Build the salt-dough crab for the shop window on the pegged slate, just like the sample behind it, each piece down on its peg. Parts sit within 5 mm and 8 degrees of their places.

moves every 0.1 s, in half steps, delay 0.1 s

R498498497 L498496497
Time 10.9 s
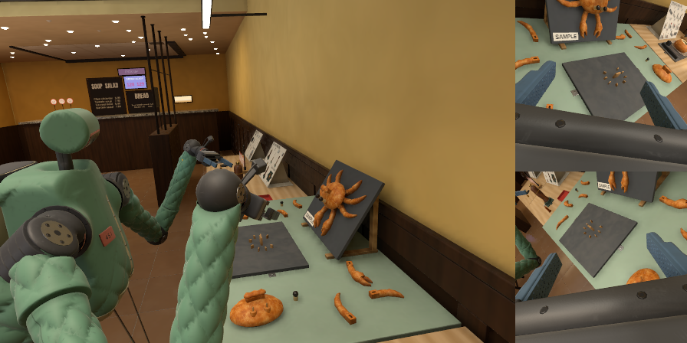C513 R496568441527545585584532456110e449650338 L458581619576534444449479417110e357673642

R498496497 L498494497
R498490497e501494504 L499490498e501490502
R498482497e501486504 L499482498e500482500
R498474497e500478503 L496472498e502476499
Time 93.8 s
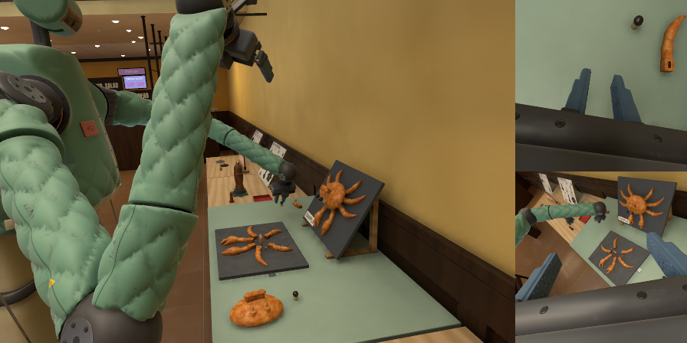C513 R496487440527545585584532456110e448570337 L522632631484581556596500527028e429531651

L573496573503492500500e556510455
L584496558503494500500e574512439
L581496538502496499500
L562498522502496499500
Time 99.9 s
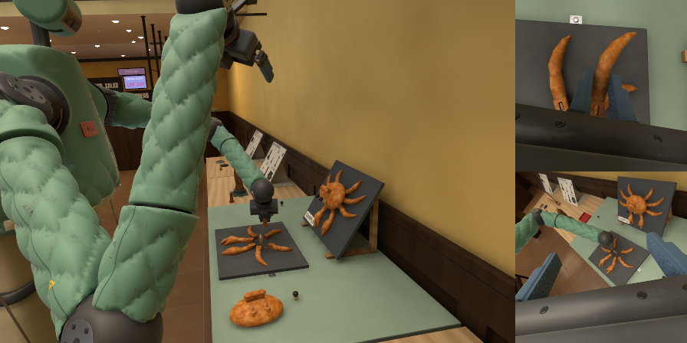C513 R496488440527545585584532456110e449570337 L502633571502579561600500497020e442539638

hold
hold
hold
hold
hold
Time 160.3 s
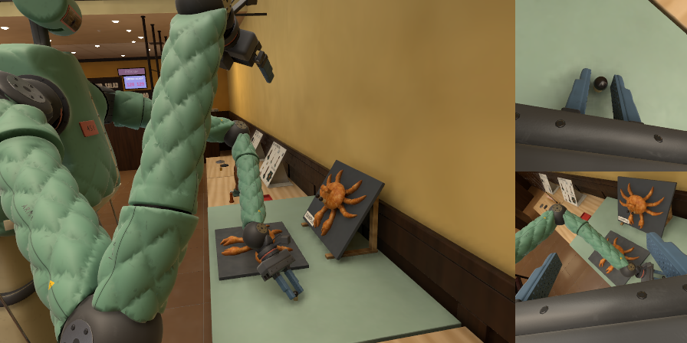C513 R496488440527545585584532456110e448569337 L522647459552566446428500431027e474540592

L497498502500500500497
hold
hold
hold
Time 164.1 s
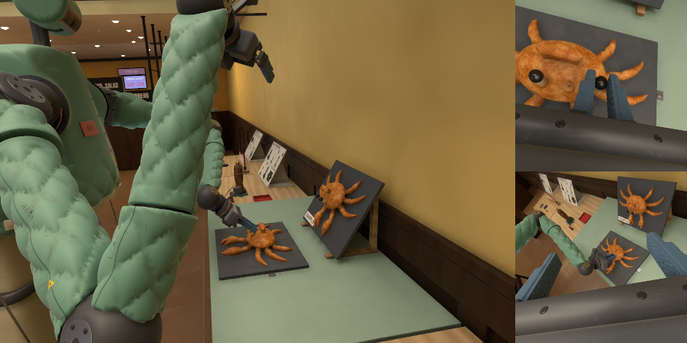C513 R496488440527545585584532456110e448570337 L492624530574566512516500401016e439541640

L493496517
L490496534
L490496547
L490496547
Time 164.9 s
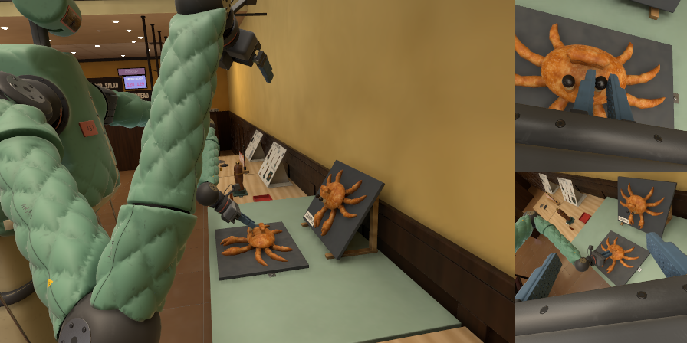C513 R495488440527545585584532456110e448570337 L490625540574566512516500401016e431538647

hold
hold
hold
hold
L498500501
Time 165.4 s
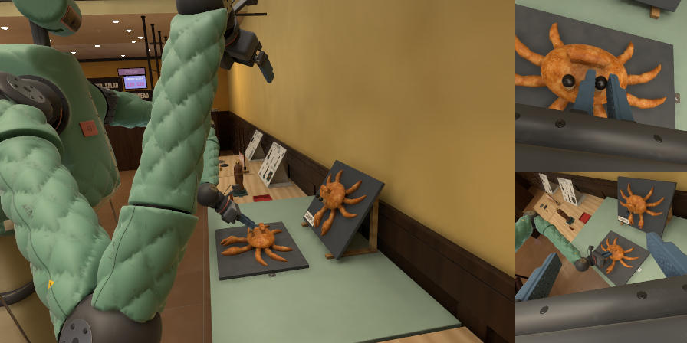C513 R496488440527545585584532456110e448570337 L490625540574566512516500401016e430538647

L498502501
L497504500
L497506500
L498508501
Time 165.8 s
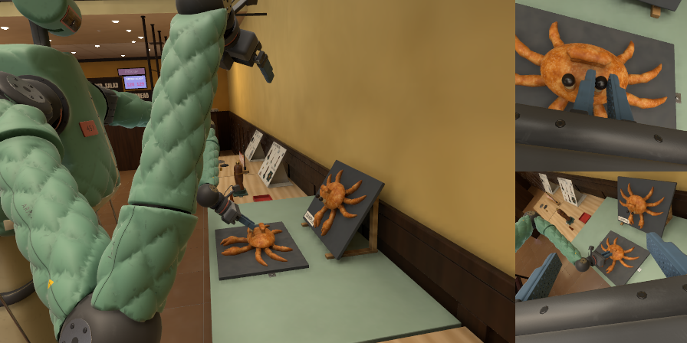C513 R496488440527545585584532456110e448570337 L490626540574566512516500401016e430538647

L498510501
L497510500e511500492
L497510500
L498506501
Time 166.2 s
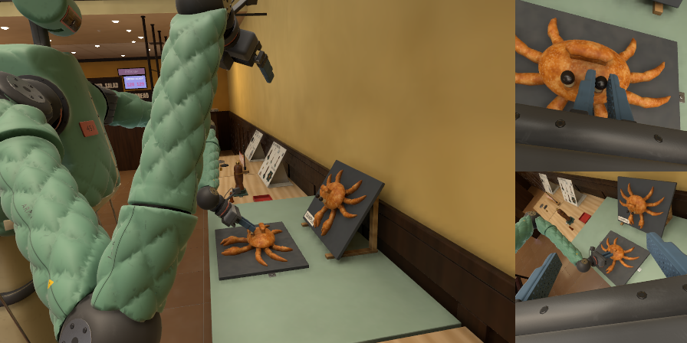C513 R496488440527545585584532456110e448570337 L490628540574566512516500401016e431539647

L497502502501500502500
hold
L497498500
hold
hold
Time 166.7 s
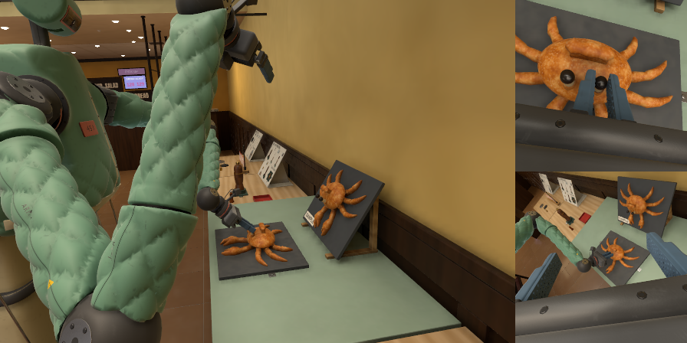C513 R496488440527545585584532456110e448570337 L490629540574566512516500401016e432539646

L497498502500500500508
hold
hold
hold
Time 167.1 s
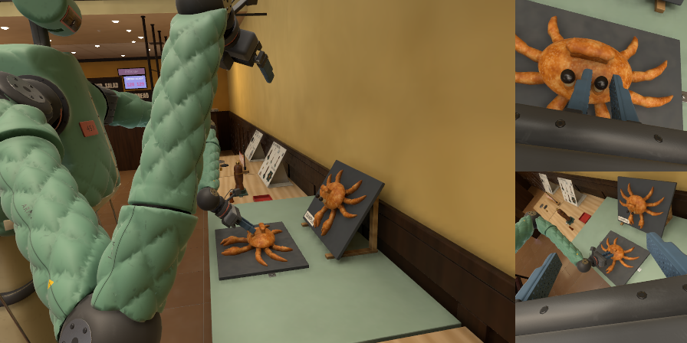C513 R496488440527545585584532456110e448570337 L490629541574566512516501401024e431539646

L497496500
L497484500
L498470504
L498454518500498500500
L498442538500494500500
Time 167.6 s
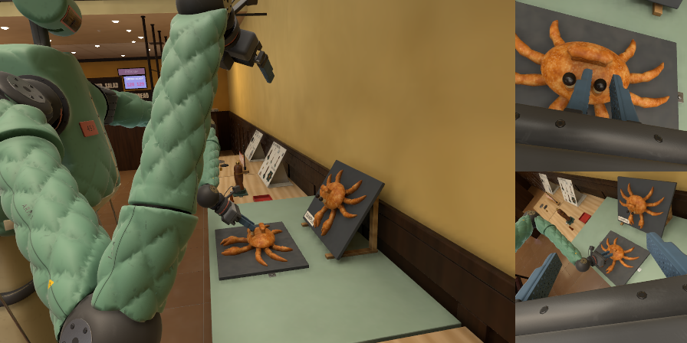C513 R496488440527545585584532456110e448570337 L490627541574567512516500401024e431538647

L496448567500490500500
L497464591500486500500e441460548
L496474604500482500500e436458548
L495482610498482501500e431460545
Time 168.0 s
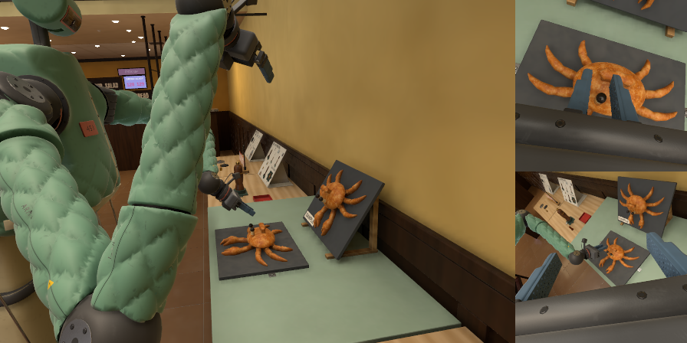C513 R496488440527545585584532456110e448570337 L490616557572567518524500403024e421530656

L497484606498482501500
L497484606501480502500
L497484606501478502500
L496484604498478501500
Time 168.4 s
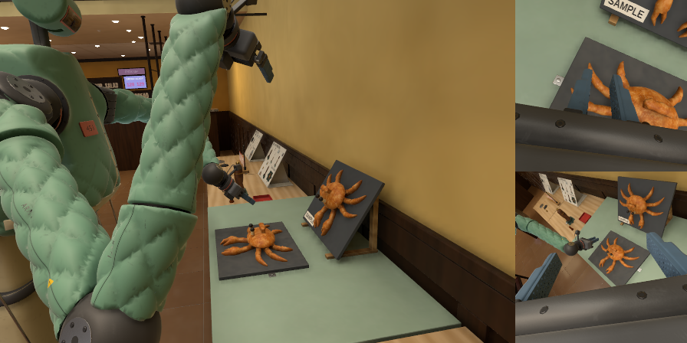C513 R496488441527545585584532456110e448570337 L490613580568568528538500407024e405522666

L496484607498478501500e442472522
L496484607501476502500
L496484607501476502500
L496484604498478501500
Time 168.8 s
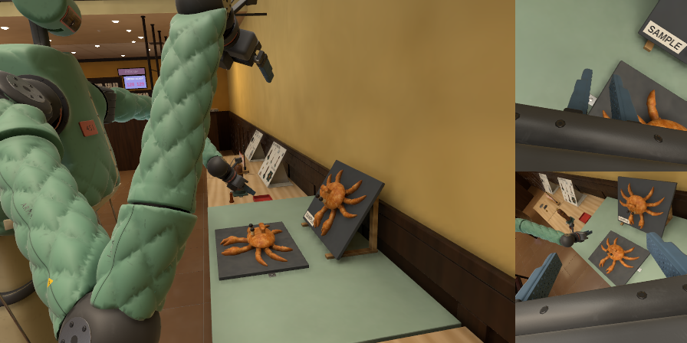C513 R496488441527545585584532456110e448570337 L489610603561569539553500415024e390516672

L496482604498478501500
L496482604500478500500
L497482606500480500500
L496484604500482503500e466480507
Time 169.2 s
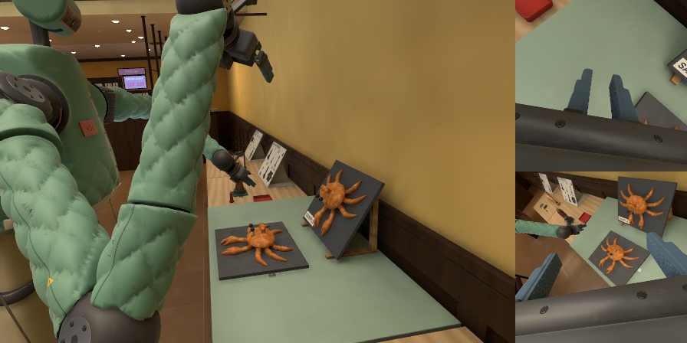C513 R496488441527545585584532456110e448570337 L489608626554570547566500425024e376512675

L496482604500482503500
L497482598500484500500
L495486585500486500500
L495488568500490500500
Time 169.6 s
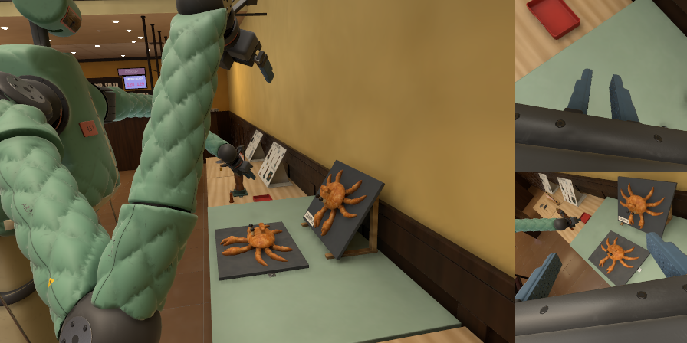C513 R496488441527545585584532456110e448570337 L489605648547571553575500434024e366509676

L498490546500494500500
L499492526
hold
hold
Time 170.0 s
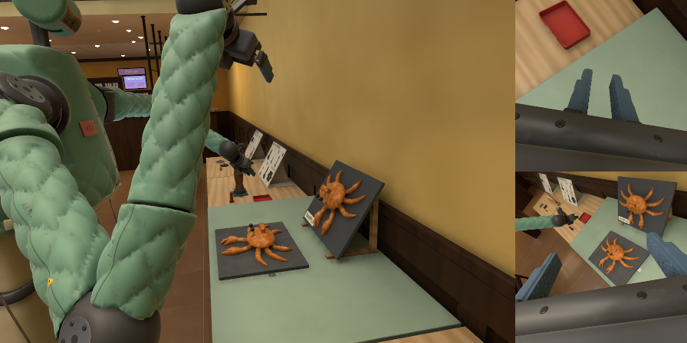C513 R496488441527545585584532456110e448570337 L489604658545571555577500437024e362508677

L498496497
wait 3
L498494497
L498494494
hold
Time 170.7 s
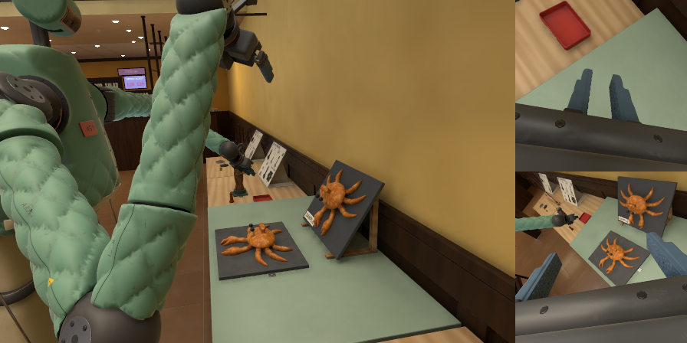C513 R496488441527545585584532456110e448570337 L489604657545571555577500437024e362508677

L498496494
hold
hold
hold
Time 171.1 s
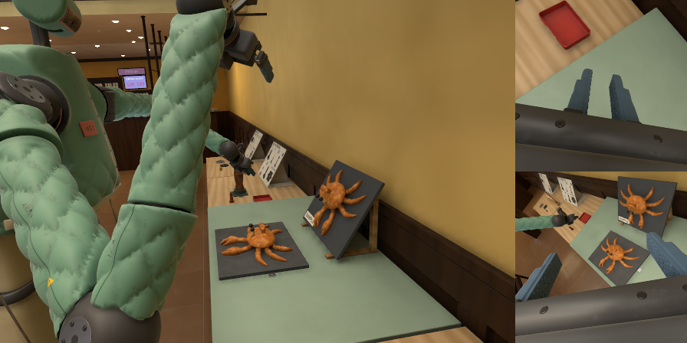C513 R496488441527545585584532456110e448570337 L489603657545571555577500436024e362508677

hold
hold
hold
hold
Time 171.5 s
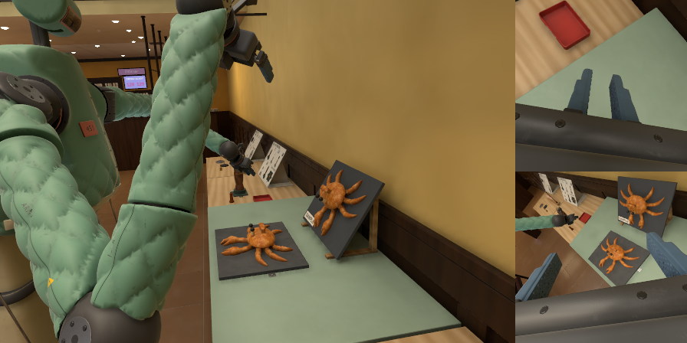C513 R496488441527545585584532456110e448570337 L489603657545571555577500437024e362508677

hold
hold
hold
hold
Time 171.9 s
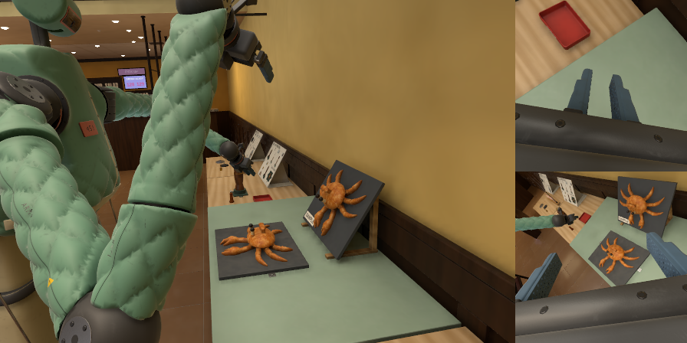C513 R496488441527545585584532456110e448570337 L489603657545571555577500437024e362508677

done
